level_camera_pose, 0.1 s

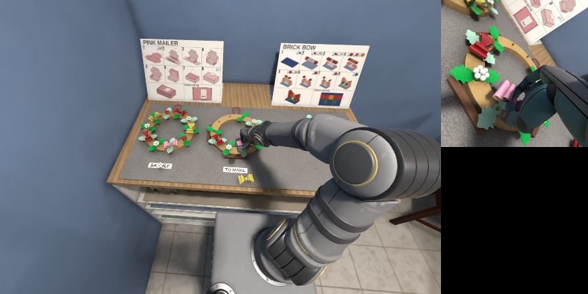R 101 588 433, 0 100 0, -25 0 97, 2, tips 15 28 90, 16 48 91, 6 38 53. Base. Camera 1503, 0 81 58, 100 0 0
R525647358500600500475500597002t500500500i500500500m500500500 B500500500

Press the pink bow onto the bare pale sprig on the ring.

R525650358500600500471500596000t502516491i503485490
